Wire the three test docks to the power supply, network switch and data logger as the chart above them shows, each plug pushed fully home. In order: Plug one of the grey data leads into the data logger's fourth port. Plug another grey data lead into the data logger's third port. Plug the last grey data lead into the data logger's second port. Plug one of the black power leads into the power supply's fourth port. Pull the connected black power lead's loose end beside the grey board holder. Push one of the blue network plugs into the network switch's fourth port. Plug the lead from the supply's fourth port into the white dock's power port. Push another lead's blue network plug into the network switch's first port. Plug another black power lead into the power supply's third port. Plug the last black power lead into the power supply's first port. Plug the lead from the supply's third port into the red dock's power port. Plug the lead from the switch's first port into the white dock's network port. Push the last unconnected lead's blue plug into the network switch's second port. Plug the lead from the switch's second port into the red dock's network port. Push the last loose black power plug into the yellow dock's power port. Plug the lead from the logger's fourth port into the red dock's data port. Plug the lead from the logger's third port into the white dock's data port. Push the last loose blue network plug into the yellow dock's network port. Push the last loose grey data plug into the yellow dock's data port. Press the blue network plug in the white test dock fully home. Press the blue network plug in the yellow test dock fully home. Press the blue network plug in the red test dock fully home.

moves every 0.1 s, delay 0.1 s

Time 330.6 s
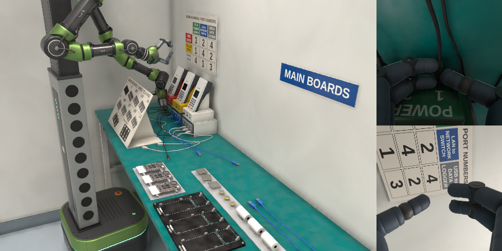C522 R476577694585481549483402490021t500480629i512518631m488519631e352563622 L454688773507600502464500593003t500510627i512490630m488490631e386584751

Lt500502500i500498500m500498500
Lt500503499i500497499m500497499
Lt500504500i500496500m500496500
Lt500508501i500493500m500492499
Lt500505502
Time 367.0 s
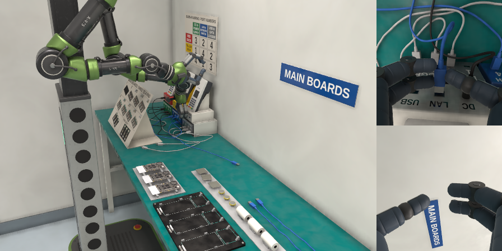C522 R515577593591481537482402493021t500480629i512518631m488519631e382563538 L488669687506600497463505593009t500515629i512488631m488488631e408590665

L503499502
L505499503
L506499503m500503499
Li500503498
Lt500497499
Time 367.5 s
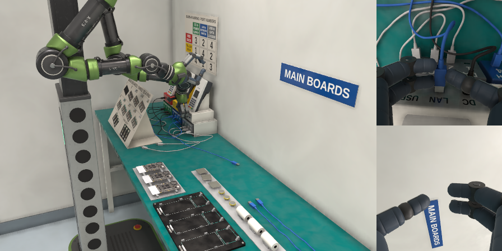C522 R515577593591481537482402493021t500480629i512518631m488519631e382563538 L489669687506600497463505593009t500515629i512489631m488488630e410590665

hold
hold
L502499501t500493496i500506497m500505497
L504499502500502500500t500491495i500508496m500507496
L506499503500503500500t500490494m500508496
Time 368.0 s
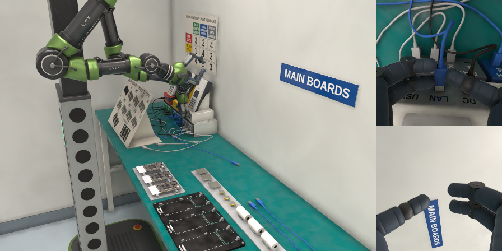C522 R515577593591481537482402493021t500480629i512518631m488519631e382563537 L490669688506600497463505593009t500515630i512488630m488488631e410590665

L507499503500503500500t500489494i500509495m500509495
L508498503t500488493i500510495m500509495
L509498504i500511494m500510494
L510498504500501499500
L512498505
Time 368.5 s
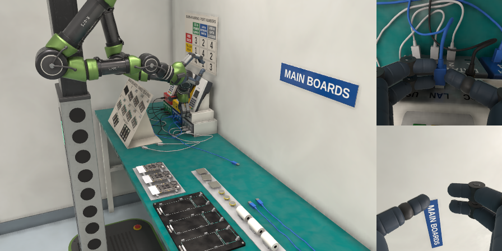C522 R514577592591480537482402493021t500480629i512518631m488519631e382563537 L491669688505600497466505594008t500514629i512488630m488489630e412590666

hold
L511498504t500488492i500510495
hold
hold
L511498503
L512498503
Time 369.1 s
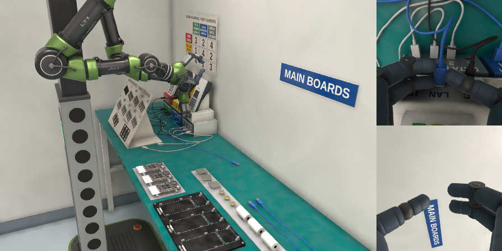C522 R514577592591480537482402493021t500480629i512518631m488519631e382563537 L491669688505600497467505594008t500514629i512488630m488489630e413590666

L513498503
L512497504
hold
L511497503
hold
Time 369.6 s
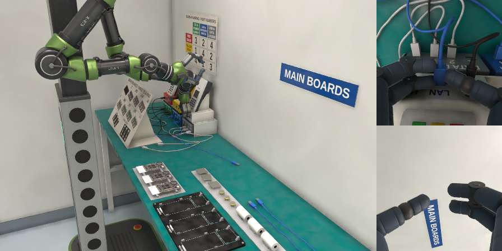C522 R514577592591480537482402493021t500480629i512518631m488519631e382563538 L492669689505600496467505594008t500514628i512488630m488489630e413589666

hold
L505499501
L500499500
L498500499
L497500499
hold
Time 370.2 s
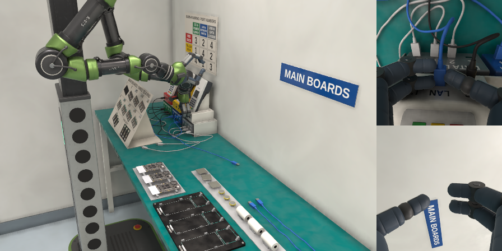C522 R514577593591480537482402493021t500480629i512518631m488519631e382563538 L492669689506600497467505594008t500514628i512488630m488489630e412590666

hold
L498499499t500489494m500508496
Lt500491495i500508496m500507496
Lt500490494i500509496m500508496
Lt500488493i500510495m500509495
Lt500494497i500505498m500505498
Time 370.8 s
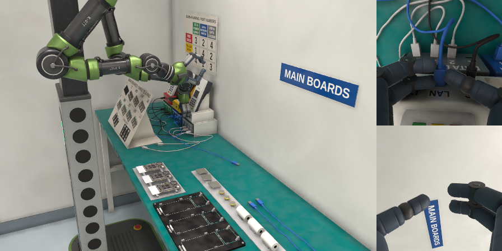C522 R515577593591481537482402493021t500480629i512518631m488519631e382563538 L492669689506600497467505594008t500514628i512488630m488489630e412590666

Lt500501500i500501500m500501500
Lt500502500i500499500m500499500
Lt500503500i500497500m500497500
Lt500503499i500496499m500496499
Lt500503500i500495500m500496500
Lt500503500m500497500
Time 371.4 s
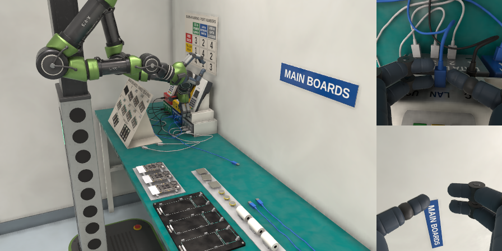C522 R515577593591481537482402493021t500480629i512518631m488519631e382563537 L492669688506600497467505594015t500518628i512485630m488486630e411590666

Li500498500
L498498499t500502500
L495493498
L490487496
L485479494t500499500i500499500m500498500
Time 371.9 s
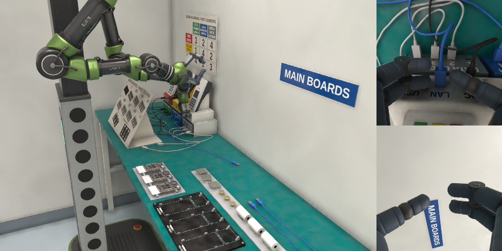C522 R515577593591481537482402493021t500480629i512518631m488519631e382563537 L491668688505600497467505594020t500520629i512483631m488484631e411590666

L484480494t500499501
L489486495
hold
hold
hold
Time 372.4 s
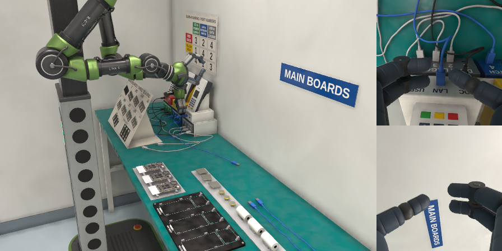C522 R515577593591481537482402493021t500480629i512518631m488519631e382563538 L486662686506600497467505594020t500520629i512482631m488482631e404590665

hold
hold
hold
L500499501
hold
hold
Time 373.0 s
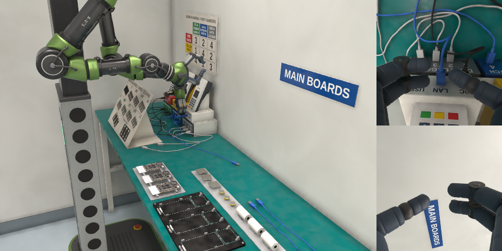C522 R515577593591481537482402493021t500480629i512518631m488519631e382563538 L487662686506600497467505594020t500520630i512482631m488482631e405590665

hold
hold
L499500500 B500497500
B500491500
B500484500
B500477500
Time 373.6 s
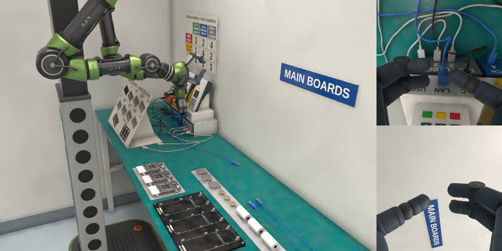C522 R515577592591481537482402493021t500480629i512518631m488519631e382563536 L487662685506600496467505594020t500520630i512482631m488482631e405590664

B500471500
B500464499
B500459499
B500453499
B500448500
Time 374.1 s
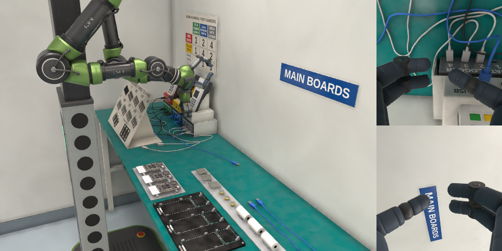C522 R523577575591481536482402493021t500480629i512518631m488519631e389563522 L495662669506600497467505594020t500520630i512482631m488482631e412590649

B499444500
B499440500
B500436499
B500433499
B500431499
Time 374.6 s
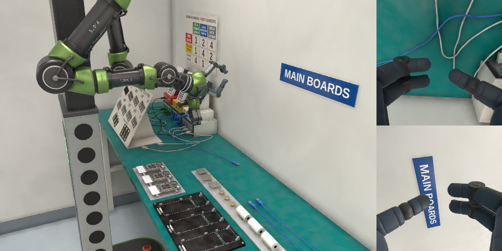C522 R535577547591481536482402493021t500480629i512518631m488519631e400563495 L507662641506600497467505594020t500520630i512482631m488482631e424590623

B499429500
B500428500
B500427499
B500428499
B499429499
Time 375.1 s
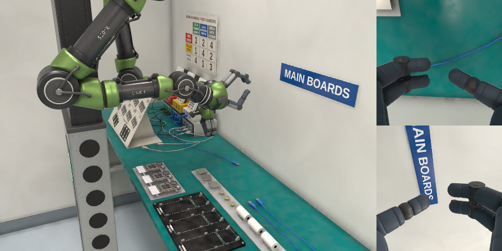C522 R549577513591481536482402493021t500480629i512518631m488519631e415563462 L522662607506600497467505594020t500520630i512482631m488482631e438590589

B499430499
B500432499
B500435500
B500439500
B500443500
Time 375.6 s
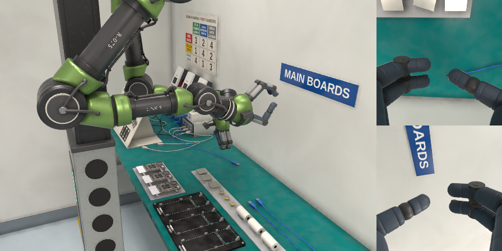C522 R563577480591481536482402493021t500480629i512518631m488519631e429563430 L536662574506600497468505594020t500520630i512482631m488482631e452590557

B500447499
B500452499
B499457499
B500463500
B500469500
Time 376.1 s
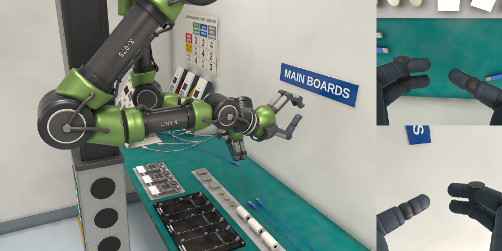C522 R573577459591481536482402493021t500480629i512518631m488519631e439563406 L545662553505600497468505595020t500520630i512482631m488482631e463590533

B500476500
B500483500
B500489500
hold
hold
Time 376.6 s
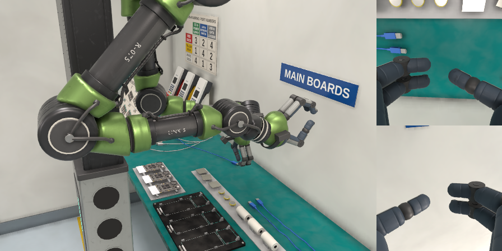C522 R577577448591481536482402493021t500480629i512518631m488519631e444563395 L550662542505600497468505595020t500520630i512482631m488482631e468590522

hold
hold
hold
hold
hold
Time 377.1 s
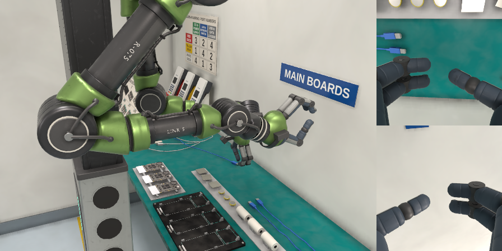C522 R577577449591481536482402493021t500480629i512518631m488519631e443563395 L550662543506600497468505595020t500520630i512482631m488482631e468590522

R499503499 L500502500
R499509500e500509500 L499510500e500509500
R499519501e500518500 L499519500e500518500
R499526501e501526500 L499526500e500526500
R500527500e500528500 L500527500e500528500
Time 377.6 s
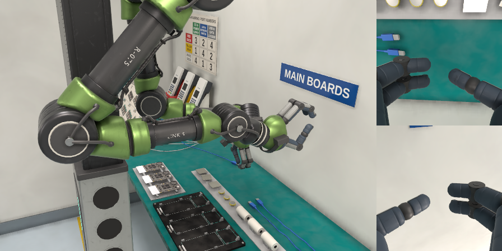C522 R577580448591481536482402493021t500480629i512518631m488519631e443565395 L550665542506600497468505595020t500520630i512482631m488482631e468593522

R500523500e500526500 L500523500e499526500
R500514499e500518500 L500515500e499518500
R499506500 L499506500
hold
hold
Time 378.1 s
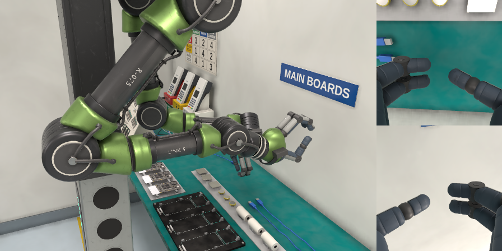C522 R577588449591481536482402493021t500480629i512518631m488519631e443574395 L550673542506600497468505595020t500520630i512482631m488482631e468602522

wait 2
L503499496499488499500
L506499491497475498500
L510498484495464495500
L513497479493460491500
L515497475492458488500
